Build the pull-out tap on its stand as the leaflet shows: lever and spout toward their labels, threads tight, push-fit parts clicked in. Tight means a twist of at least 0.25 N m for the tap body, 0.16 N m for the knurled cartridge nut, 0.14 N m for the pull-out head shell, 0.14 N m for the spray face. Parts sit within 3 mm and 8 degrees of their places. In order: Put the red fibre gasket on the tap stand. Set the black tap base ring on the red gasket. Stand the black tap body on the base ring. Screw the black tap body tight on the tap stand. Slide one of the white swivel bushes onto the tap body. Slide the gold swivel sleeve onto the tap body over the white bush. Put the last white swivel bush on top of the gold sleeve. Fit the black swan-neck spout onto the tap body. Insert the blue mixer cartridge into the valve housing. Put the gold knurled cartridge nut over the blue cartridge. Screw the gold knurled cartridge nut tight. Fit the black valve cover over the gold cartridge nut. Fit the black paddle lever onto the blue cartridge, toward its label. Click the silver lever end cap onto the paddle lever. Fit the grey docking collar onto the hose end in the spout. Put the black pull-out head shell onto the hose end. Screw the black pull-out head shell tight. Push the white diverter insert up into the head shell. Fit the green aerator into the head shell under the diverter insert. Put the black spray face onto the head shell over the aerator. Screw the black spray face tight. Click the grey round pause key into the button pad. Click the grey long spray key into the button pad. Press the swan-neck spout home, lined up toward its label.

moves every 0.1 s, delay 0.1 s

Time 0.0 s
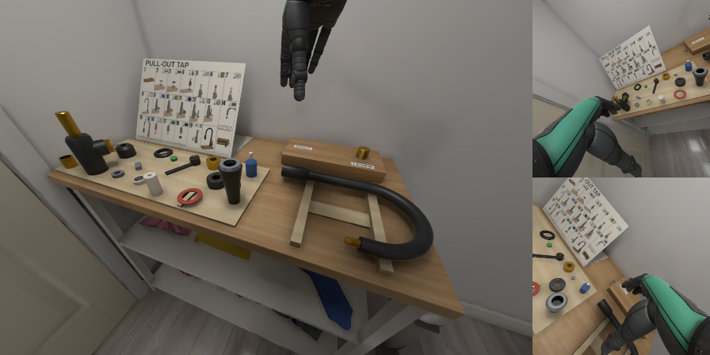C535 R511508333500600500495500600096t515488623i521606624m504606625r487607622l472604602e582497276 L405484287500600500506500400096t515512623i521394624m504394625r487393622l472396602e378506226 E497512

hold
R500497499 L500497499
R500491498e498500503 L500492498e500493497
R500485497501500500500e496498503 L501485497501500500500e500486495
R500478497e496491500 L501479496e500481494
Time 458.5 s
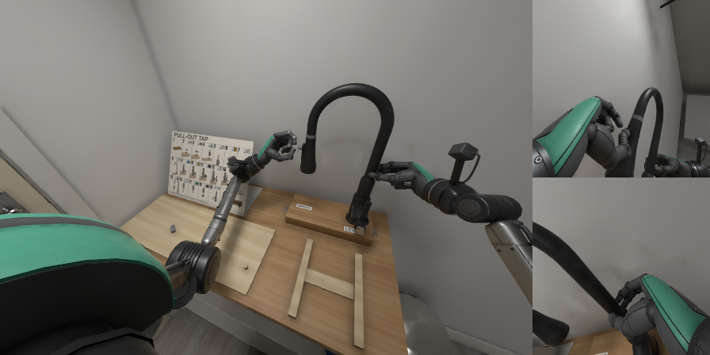C536 R575574356432541561567500575018t521529624i523563625m506561624r490541561l478540555e589586229 L521559379591490459477570432002t518467607i519443608m506457574r490460566l479461560e455592303 E532531

Lt499496500i500505500
Li500504499
Lt500497499
Lt500496499
Lt500496500
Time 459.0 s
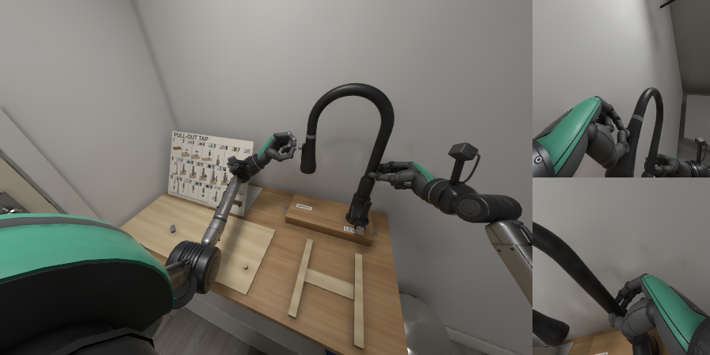C536 R575574356432541561567500575018t521529624i523563625m506561624r490541561l478540555e589586229 L521559379591490459477570432000t517462607i519448608m506457574r490460566l479461560e455592303 E532531

Lt500496500
Lt501499499i501502499l500500499
Lt501498498i501504498m500500498r500500498l500500498
Lm500500497r500500497l500500497
Lm500500497r500500497
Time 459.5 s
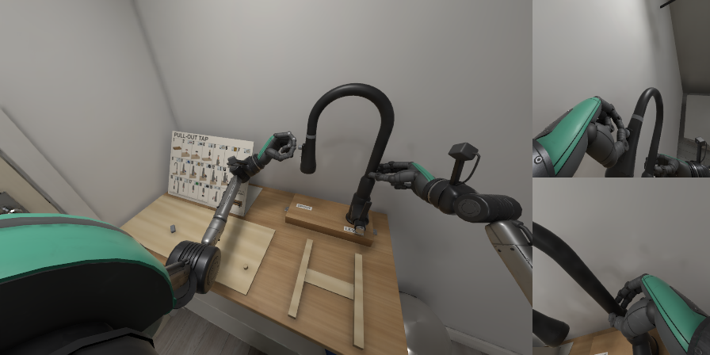C536 R575574356432541561567500575018t521529624i523563625m506561624r490541561l478540555e589586229 L521559379591490459477570432000t517460606i520449608m506456573r490460565l479461559e455592303 E532531

Lm500500497r500500497l501499498
Li500502499m500500497r500499498l500499498
Lr500499498
Lt500498499l500500499
L501501501
L503500500t500499499
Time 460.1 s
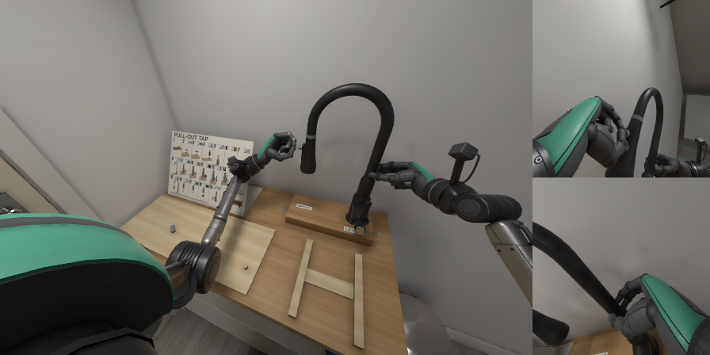C536 R575574356432541561567500575018t521529624i523563625m506561624r490541561l478540555e589586229 L521559379591490459477570432000t517460606i519449608m507456568r490459561l478460555e455592303 E532531

L505500500
L505500499i501501499
L505501499
L505502499i500501499
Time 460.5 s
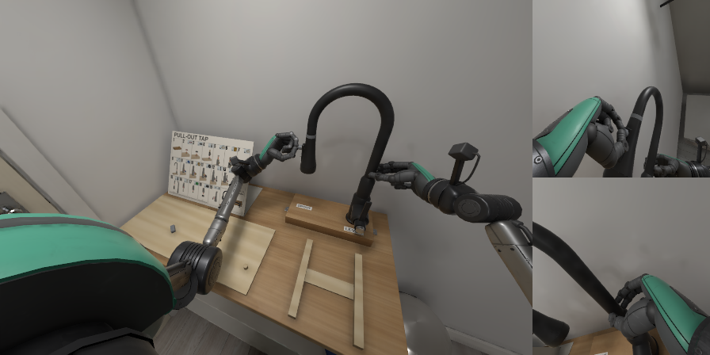C536 R575574356432541561567500575018t521529624i523563625m506561624r490541561l478540555e589586229 L523559378591490459477570432000t517461606i520449607m507456568r490459561l478460555e456592302 E532531

L506502498t501496498i500504498
L508503497t502490495i502509495
L509504496t503485492i503514492m500499498r500499498l500499498
L511505495t502485492m500500497r500499497
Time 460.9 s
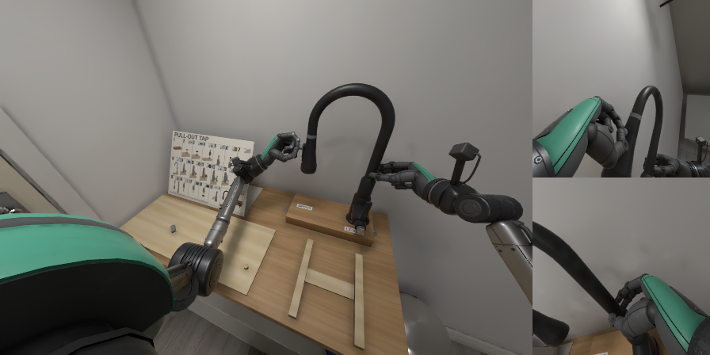C536 R575574356432541561567500574018t521529624i523564625m506561624r490541561l478540555e589586229 L524559378591490460478570432000t517460605i519449606m507456568r490459561l478460555e457593302 E532531

L514506494m500500497l501499498
L516506493i503514492m500500497r500499498l500499498
L516507493r500499498
Lm500499498
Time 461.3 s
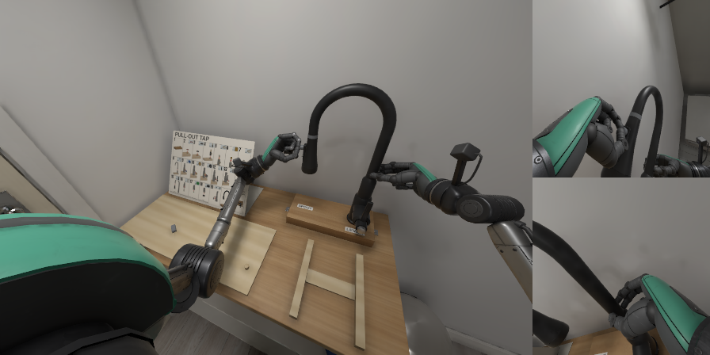C536 R576574356433541561567499574018t521529624i523564625m505561624r490541561l478540555e590586229 L525559377591490461479570432000t518459604i519449606m507456565r490458558l478458552e458593301 E532531

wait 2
L513505495
L510503497
L506502499
L503500501
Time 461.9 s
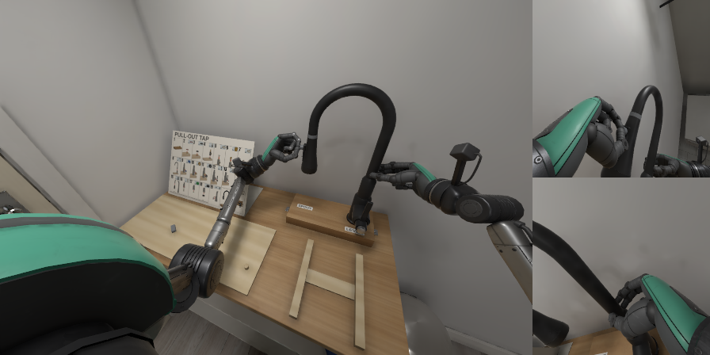C536 R576574356432541561567500574018t521529624i523564625m506561624r490541561l478540555e590586229 L525559377591490460478570432000t518459604i519449606m507455563r490457556l478458551e458593301 E532531

L500500502
L497500503
L495500504
L493500504l501500499
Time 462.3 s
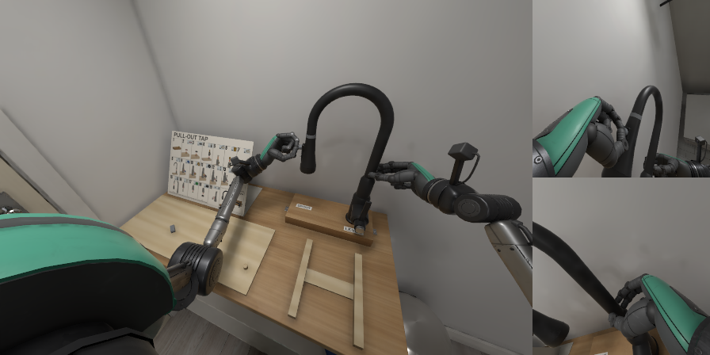C536 R575574356432541561567500575018t522529624i523563625m506561624r490541561l478540555e589586229 L523559378591491459477570432000t517459606i519450607m507455563r490457556l478458551e456592302 E532531

hold
hold
hold
hold
L498500502t502487492i502511492m500500501l500500501
